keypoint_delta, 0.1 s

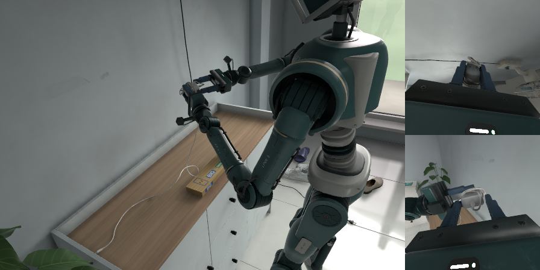R -45 416 1112, -90 1 -44, -42 -29 86, 57. L -101 422 1083, -42 -31 85, 13 -95 -28, 30. Base. Camera 809, -4 50 86, 100 8 0

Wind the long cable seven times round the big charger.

R500500500500500500500499500 L505500503497529508504471491
